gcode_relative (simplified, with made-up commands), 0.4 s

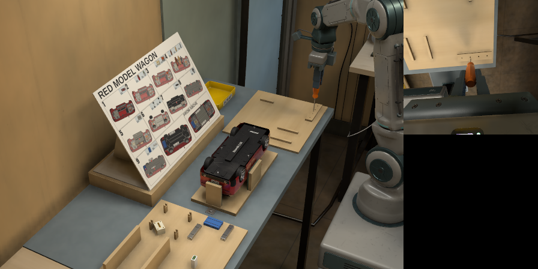R 365 -288 134, 1 -1 -100, 1 -100 1, 17. Camera -48 1219 983, 40 -72 -57, -88 -48 -2

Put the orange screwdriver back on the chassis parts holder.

G91 G1 X0.1 Y1.0 Z-9.8 A0.0 B0.0 C0.0 S0.4
